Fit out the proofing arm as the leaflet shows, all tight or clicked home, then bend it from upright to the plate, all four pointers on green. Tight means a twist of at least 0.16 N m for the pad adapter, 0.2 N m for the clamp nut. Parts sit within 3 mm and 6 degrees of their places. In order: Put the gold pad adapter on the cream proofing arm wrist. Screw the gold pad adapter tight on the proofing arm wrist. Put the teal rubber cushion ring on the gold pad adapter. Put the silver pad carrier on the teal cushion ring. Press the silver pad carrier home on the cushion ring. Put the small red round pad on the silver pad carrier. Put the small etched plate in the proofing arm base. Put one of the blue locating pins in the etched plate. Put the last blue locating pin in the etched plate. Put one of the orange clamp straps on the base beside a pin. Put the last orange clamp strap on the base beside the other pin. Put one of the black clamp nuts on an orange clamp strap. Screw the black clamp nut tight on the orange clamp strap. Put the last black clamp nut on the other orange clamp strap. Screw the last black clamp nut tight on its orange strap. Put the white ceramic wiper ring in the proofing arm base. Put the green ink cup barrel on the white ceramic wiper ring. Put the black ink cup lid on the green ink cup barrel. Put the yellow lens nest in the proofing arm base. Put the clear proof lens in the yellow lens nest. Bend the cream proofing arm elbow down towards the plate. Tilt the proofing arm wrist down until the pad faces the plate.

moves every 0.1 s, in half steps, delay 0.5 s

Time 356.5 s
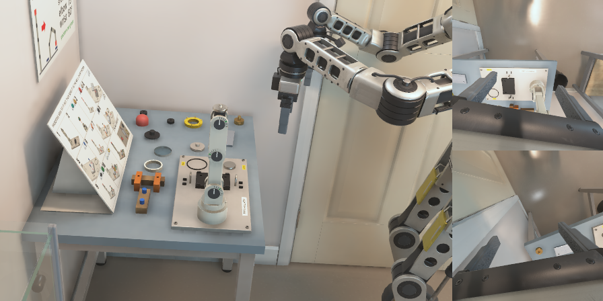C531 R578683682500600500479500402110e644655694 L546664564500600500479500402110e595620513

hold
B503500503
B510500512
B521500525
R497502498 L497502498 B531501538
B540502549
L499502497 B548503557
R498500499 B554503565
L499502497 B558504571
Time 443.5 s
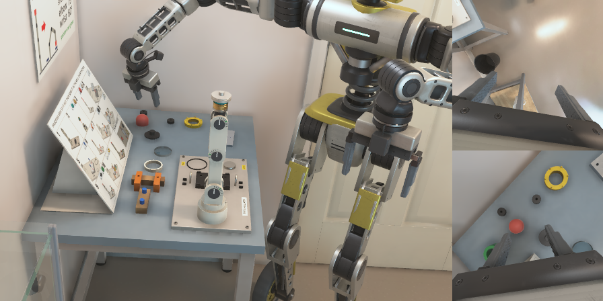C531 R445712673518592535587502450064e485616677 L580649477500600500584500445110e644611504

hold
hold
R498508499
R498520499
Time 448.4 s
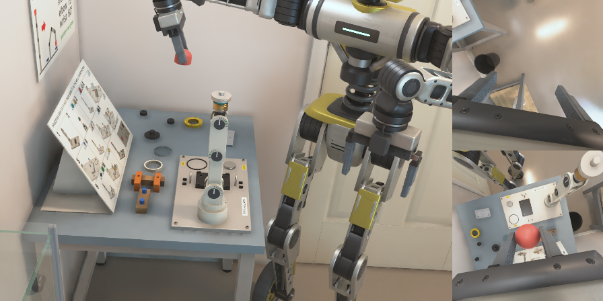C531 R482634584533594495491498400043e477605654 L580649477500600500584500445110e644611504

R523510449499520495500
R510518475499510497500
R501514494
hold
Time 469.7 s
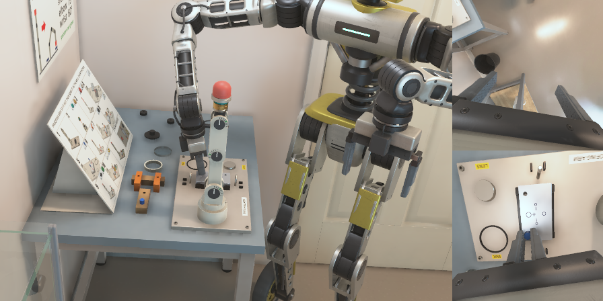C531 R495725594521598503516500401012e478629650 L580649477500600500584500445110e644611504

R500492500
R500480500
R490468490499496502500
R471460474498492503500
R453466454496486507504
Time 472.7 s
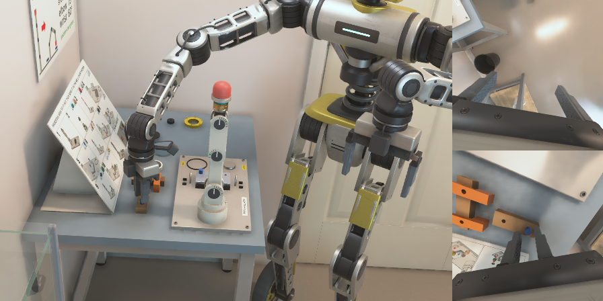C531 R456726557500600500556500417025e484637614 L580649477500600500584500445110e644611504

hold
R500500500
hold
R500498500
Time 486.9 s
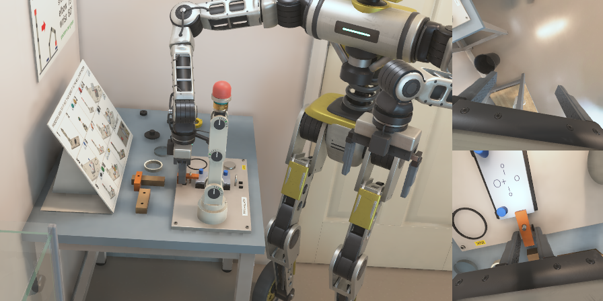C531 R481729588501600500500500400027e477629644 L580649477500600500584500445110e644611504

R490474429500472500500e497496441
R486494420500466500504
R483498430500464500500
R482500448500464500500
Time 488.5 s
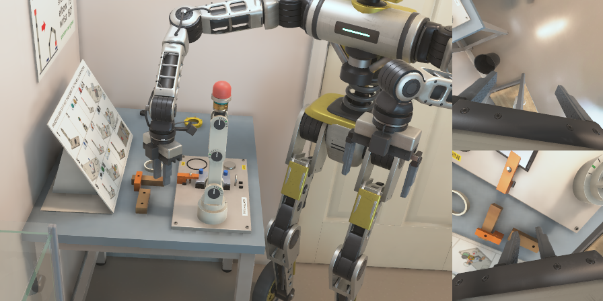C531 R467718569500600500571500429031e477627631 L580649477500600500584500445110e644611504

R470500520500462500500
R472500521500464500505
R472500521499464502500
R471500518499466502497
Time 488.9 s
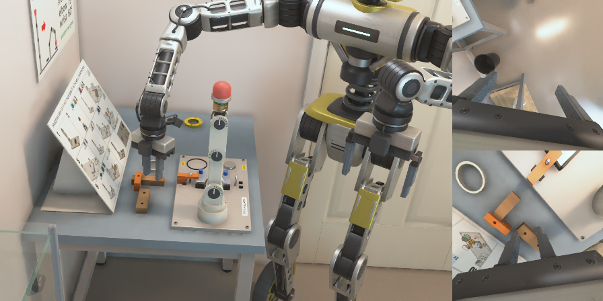C531 R461718573501600500587499451031e477626633 L580649477500600500584500445110e644611504

R472502516500468500500
R480508514500476500500
R491516508500486500500
R496518502
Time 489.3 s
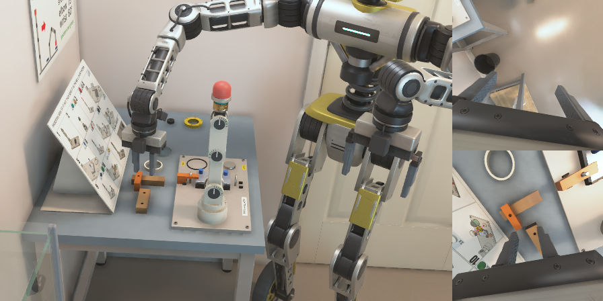C531 R454718578501600500597499477036e477626635 L580649477500600500584500445110e644611504

hold
hold
hold
hold
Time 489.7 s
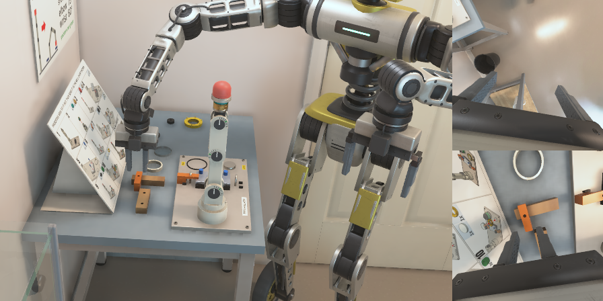C531 R449719581500600500600500498032e477627637 L580649477500600500584500445110e644611504

R500510500
R502520501500498500500
R503536499
R503544499
R502540501e507516481
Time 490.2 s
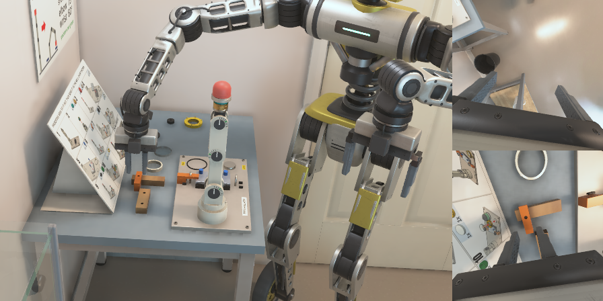C531 R449721581500600500600500499032e477628636 L580649477500600500584500445110e644611504

R500526500
R498512499
R500504500
hold
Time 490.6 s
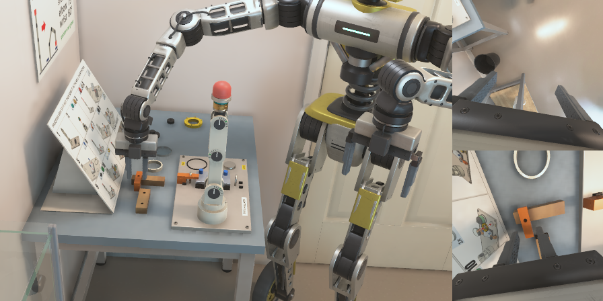C531 R450726581501600500600499500032e478631635 L580649477500600500584500445110e644611504

R500500500500500500474
R500500500
hold
hold
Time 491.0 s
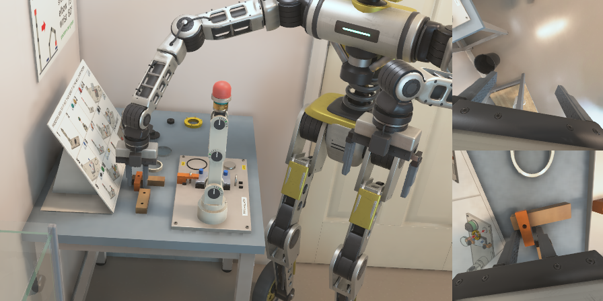C531 R450731581500600500600500500032e479634631 L580649477500600500584500445110e644611504

R500498500
R500486500
R500470500
R502444501
R507424504500496500500
R524432518500484500500
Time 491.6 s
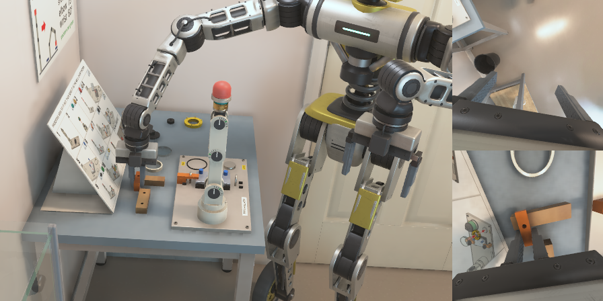C531 R450731581500600500600500500016e479634631 L580649477500600500584500445110e644611504

R545456533500470500500
R557480542500464500500
R560494544501464498500
R560500544501462498500
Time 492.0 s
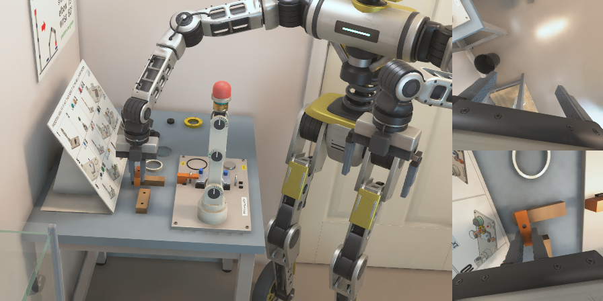C531 R450725581500600500600500500016e478630635 L580649477500600500584500445110e644611504

R560502544500462500500
R561502542500462500500
R559500541501462498500
R559500534501464498500
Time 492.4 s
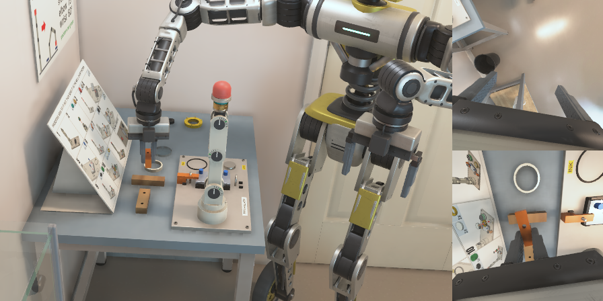C531 R458714587499600499598501519016e476623647 L580649477500600500584500445110e644611504

R560500528500464500500
R563500518500462500500
R564500509500462500500e499496495
R564500498502462501500e495502481
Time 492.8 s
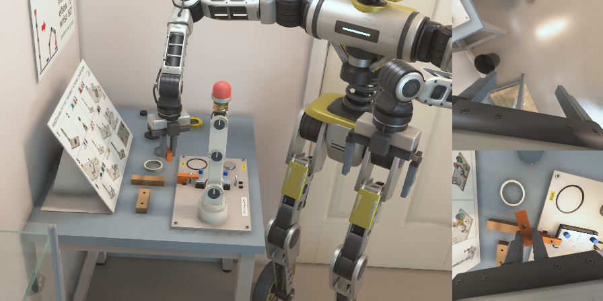C531 R473714598500600500587500549016e479620660 L580649477500600500584500445110e644611504

R564500486500464500500e493508475
R565502480501464498500
R566500474501462498500
R566500469500462500500
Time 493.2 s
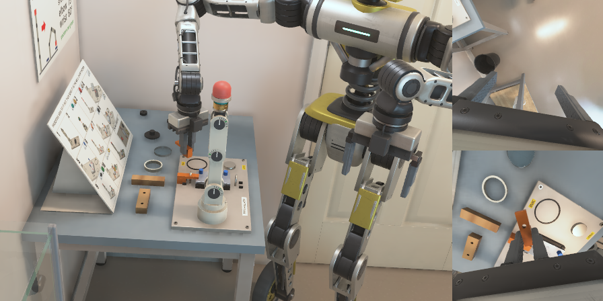C531 R487714603500600500570500572016e479620663 L580649477500600500584500445110e644611504

R567500467500462500500
R567498467500464500500
R566498469498464499500
R562500473498466499500e503512430
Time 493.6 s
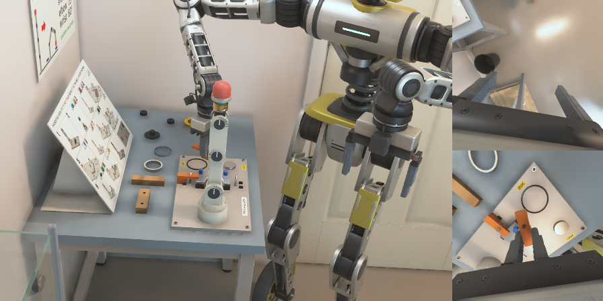C531 R501714600500600500547500588016e478622655 L580649477500600500584500445110e644611504

R553504475500470500500e506514434
R535512483500480500500
R518520492500490500500
R506514497
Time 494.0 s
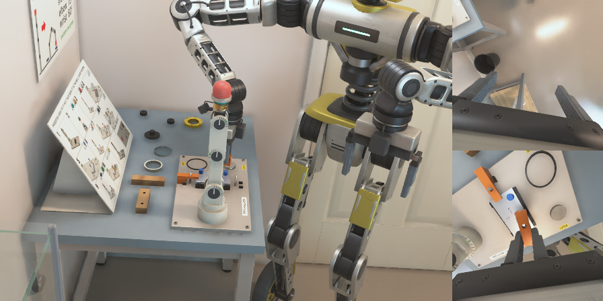C531 R514714593500600500523500597016e477626645 L580649477500600500584500445110e644611504

hold
hold
hold
hold
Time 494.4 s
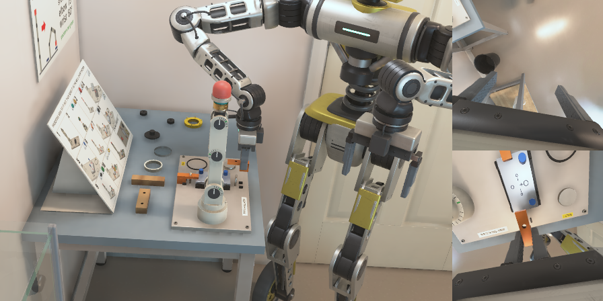C531 R525716588500600500501500600016e478630632 L580649477500600500584500445110e644611504

R499508502
R497516501502498501500
R497524501
R500530500
R502526501
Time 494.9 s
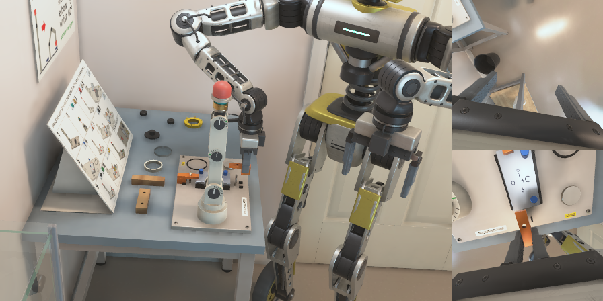C531 R526717588500600500500500600016e478630631 L580649477500600500584500445110e644611504

R500516500
R500508500
hold
hold
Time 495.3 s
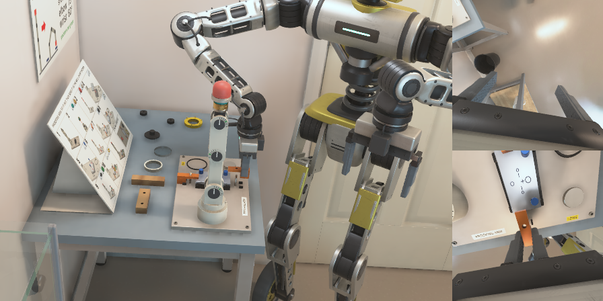C531 R525721588499600501500499600016e478632630 L580649477500600500584500445110e644611504

hold
R500506500
R500516500
R500520500
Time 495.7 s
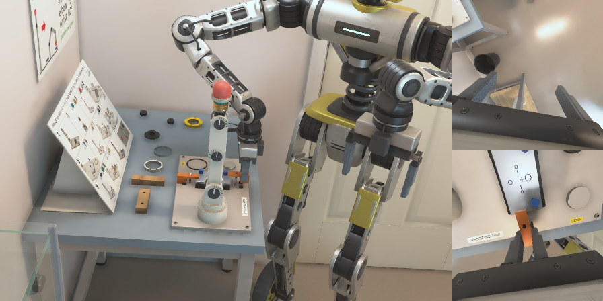C531 R526724588499600501499499600016e479634630 L580649477500600500584500445110e644611504

R500518500
hold
hold
hold
R500502500500500500514
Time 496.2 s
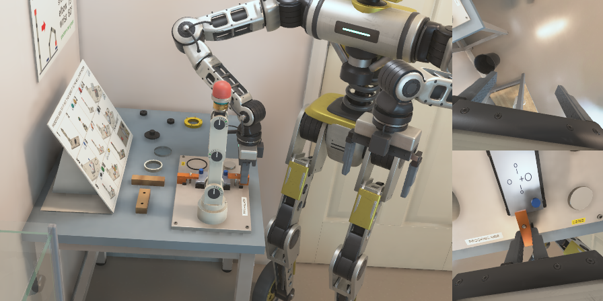C531 R526727588499600501499499600016e480635629 L580649477500600500584500445110e644611504

R500500500500500500511
R500500500
hold
R500498500
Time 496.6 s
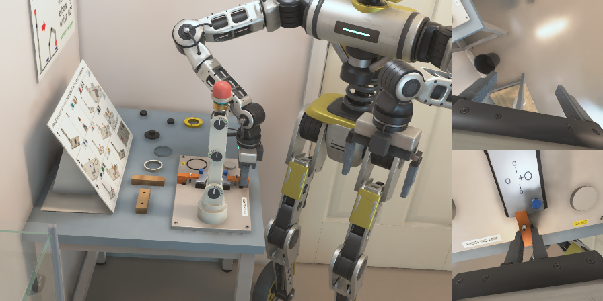C531 R526728588499600501499499600016e480636629 L580649477500600500584500445110e644611504

R500486500
R496472502500502500500
R487454515502508501500
R475446532504516500504
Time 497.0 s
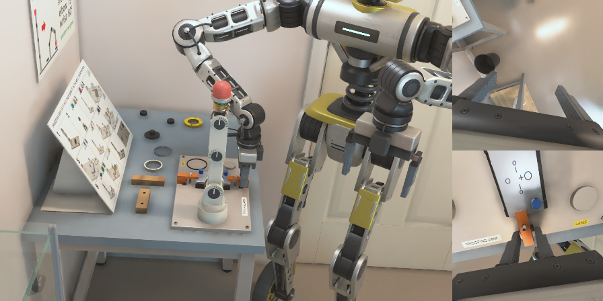C531 R526729588499600501499499600027e480636629 L580649477500600500584500445110e644611504

R457462554505526499500
R443488571507534500500
R438500580509536501500
R438502580509536501500
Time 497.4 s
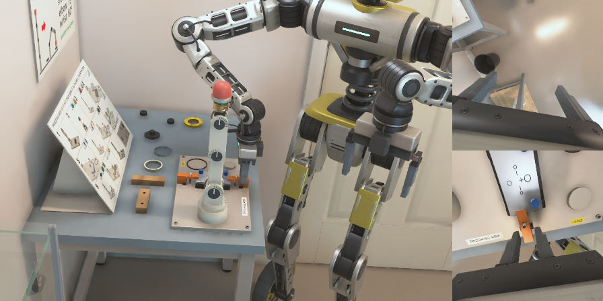C531 R525724589499600501501499600027e479634630 L580649477500600500584500445110e644611504

R438500580509538501500
R436500579511538502504
R436500579510536503500
R437500577510536503500
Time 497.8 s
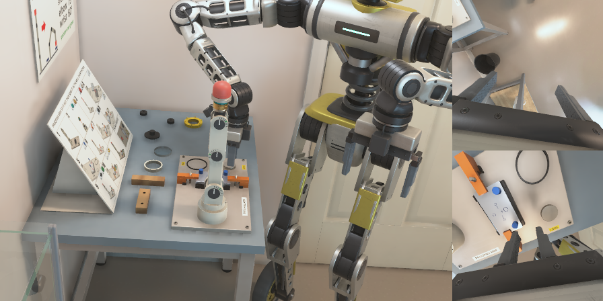C531 R513718603500600506525494597031e477626651 L580649477500600500584500445110e644611504

R439500578510538503500
R438500580511536504500
R438500580510536506500
R436500579510536506500
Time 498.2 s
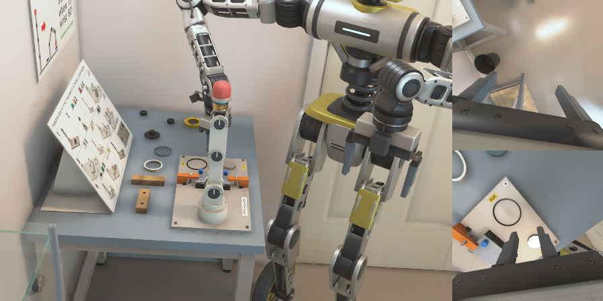C531 R499718621502599513551488585035e482620669 L580649477500600500584500445110e644611504

R436500579510536506500e520488533
R437500577509536508505e521494528 Le501502498
R437498577509536508500e516494521
R436498579511536509500e509494512
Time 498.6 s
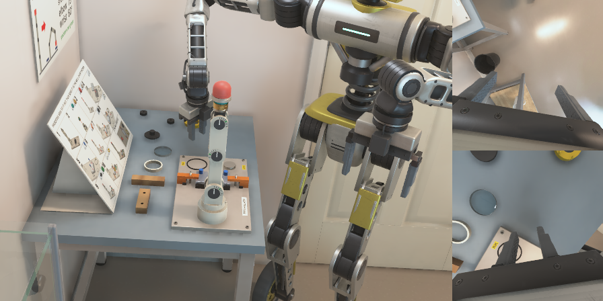C531 R488718636503598519570484569035e486616678 L580649477500600500584500445110e644611504

R438500580511536509500e505496507
R439500578511536509500e501500503
R437498577511534509500e497502498
R436500579512534511500e493504492
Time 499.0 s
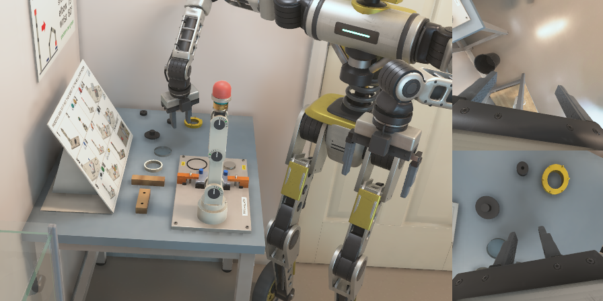C531 R472717655505597525589485543040e492612686 L580649477500600500584500445110e644611504

R436500579512534511500e487506486
R439500578512534511505e485510478
R442504573512532511500
R448508562510528510500
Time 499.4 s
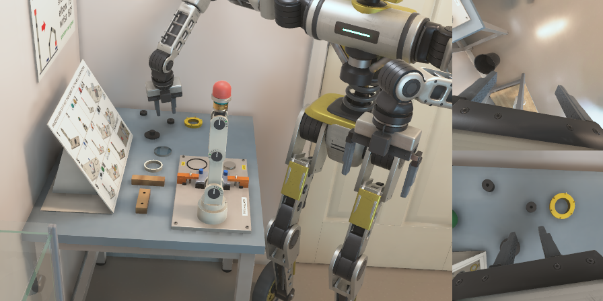C531 R459717673507595531598488516040e492612687 L580649477500600500584500445110e644611504

R466516538505516507497
R486522517502506504500
R496518507
hold
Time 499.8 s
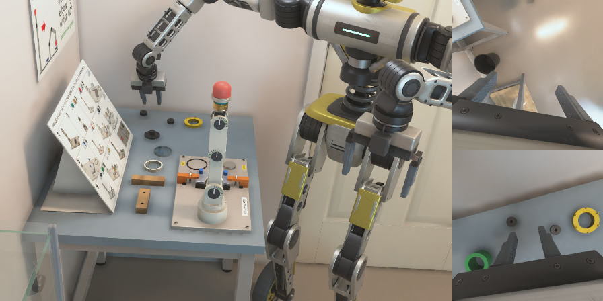C531 R447718688508593537600495492045e490614684 L580649477500600500584500445110e644611504

hold
hold
hold
hold
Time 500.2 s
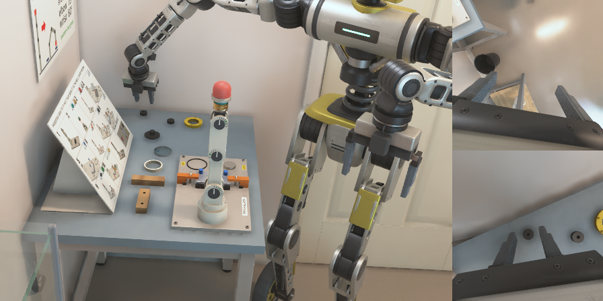C531 R441721695508591540598499481042e485618676 L580649477500600500584500445110e644611504

R500508500
R498520499
R497536498502502501500
R497544498
R498538499
R500526500
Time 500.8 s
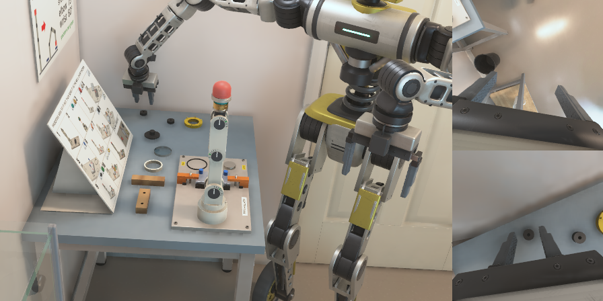C531 R441722695508591540598499482042e485618676 L580649477500600500584500445110e644611504

R500514500
hold
hold
R500498500497500501470
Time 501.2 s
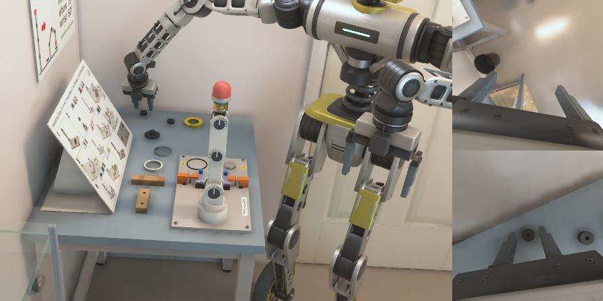C531 R440729695508591540598500481042e483624670 L580649477500600500584500445110e644611504

hold
R500500500500500500500
hold
R500498500
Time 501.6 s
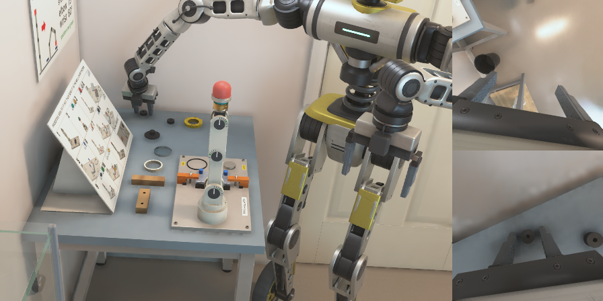C531 R440732695508591540598500481042e482627668 L580649477500600500584500445110e644611504

R499488502
R500472500
R501448498
R505430491500502500500
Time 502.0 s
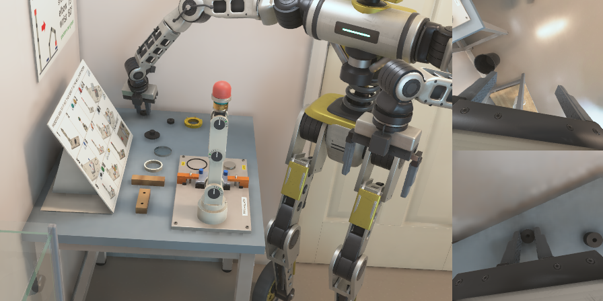C531 R440732695508592539598500481025e482627668 L580649477500600500584500445110e644611504

R519436463497512501500
R533454431496522502500
R540476410496528502500
R543492402496530500500
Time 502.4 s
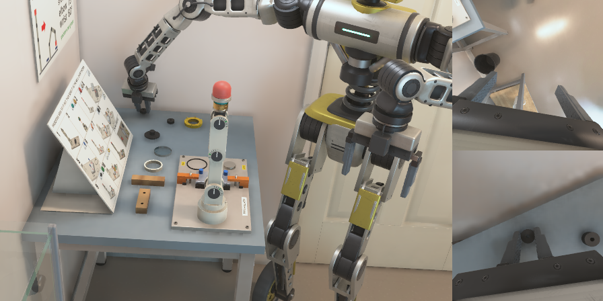C531 R440728695508591540598500481025e484621673 L580649477500600500584500445110e644611504

R545500399496530500500
R546502400496530500500
R546500400497530501500
R546500400497532501500
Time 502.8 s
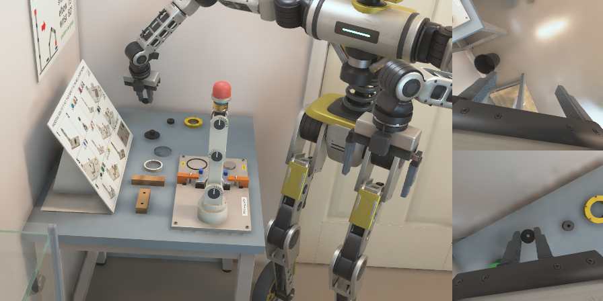C531 R444716687509592537596501473025e488615681 L580649477500600500584500445110e644611504

R546500400498532499500
R545500401498530499500
R545500401498530499500
R545498401498532499500
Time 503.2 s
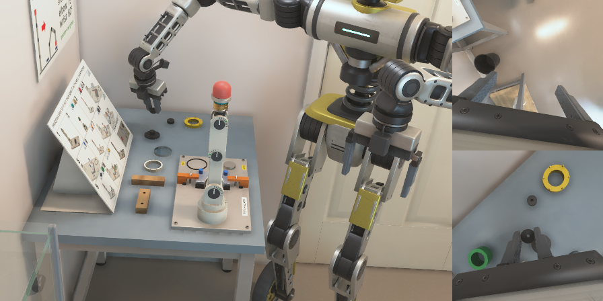C531 R453715666516593532588501452025e487615680 L580649477500600500584500445110e644611504

R545498401499532497500
R545500401499530497500
R545500401499530497500
R544498400502530497500
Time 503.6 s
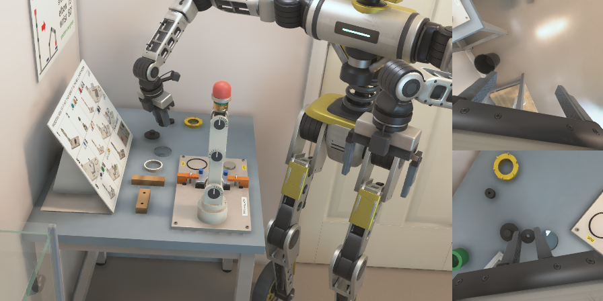C531 R464715641523594525572501431025e483618672 L580649477500600500584500445110e644611504

R544498400502530497500e486512436
R544498403502530497500
R540498410502528497500
R536502422500524496500
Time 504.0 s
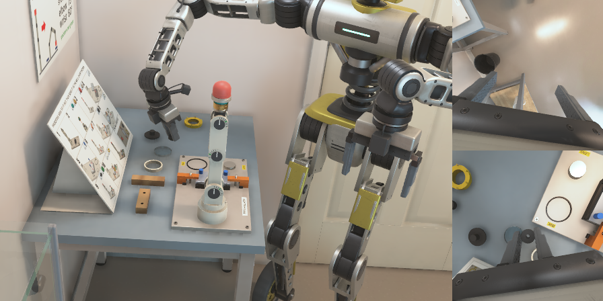C531 R473715622529594520557500418025e480621665 L580649477500600500584500445110e644611504

R523510449500516496500
R511516476501508498500
R505512491
hold
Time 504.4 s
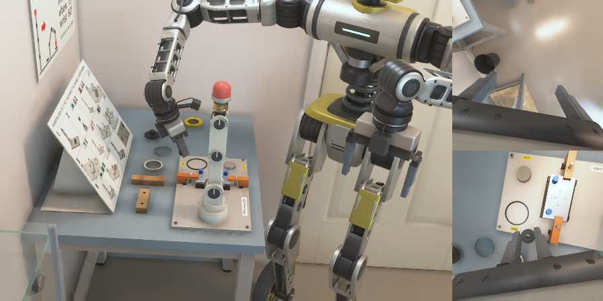C531 R484715598536592513534500406025e477625648 L580649477500600500584500445110e644611504

hold
hold
R497510501
R498518499
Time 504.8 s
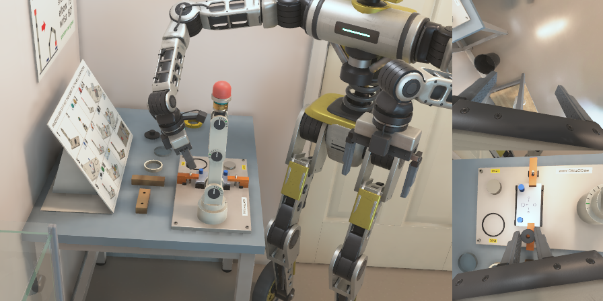C531 R488716588539591510524500403025e477628643 L580649477500600500584500445110e644611504

R500520500
R500518500
R500510500
hold
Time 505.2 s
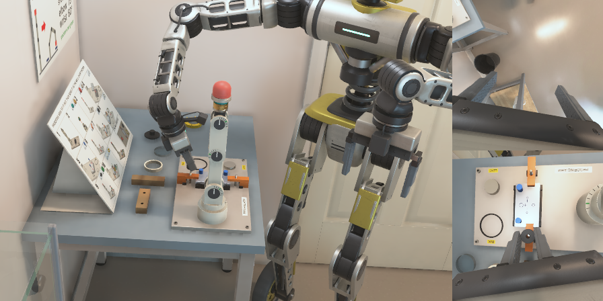C531 R488717588539591510524500403025e477628642 L580649477500600500584500445110e644611504

hold
R498502499497500501514
R498502499497500501510
R500502500500500500500
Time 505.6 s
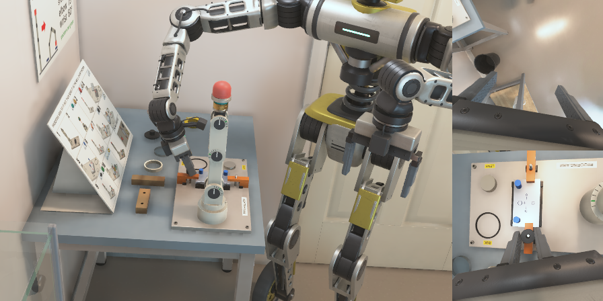C531 R488721588539591510524500403025e477630641 L580649477500600500584500445110e644611504

R500500500
R500500500499500502500
R500500500499500506500
R500500500497500512500
R498500499494500518500
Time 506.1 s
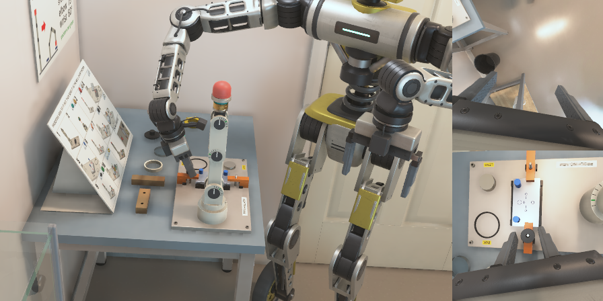C531 R488721588539592509524499403034e477630641 L580649477500600500584500445110e644611504

R498500499495500520500
R497500501494500522500
R497502501494500522500
R497502501494500522500
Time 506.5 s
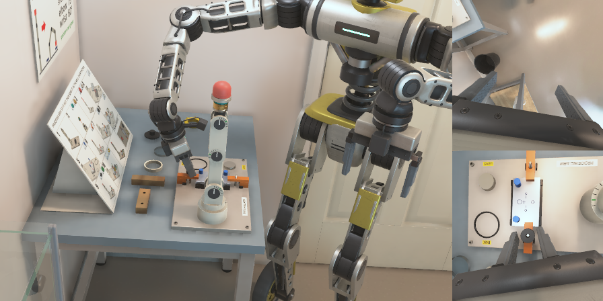C531 R488722588537592509524500403035e477630642 L580649477500600500584500445110e644611504

R498500499494500522500
R498500499494500522500
R498500499495500516500
R500500500498500508500
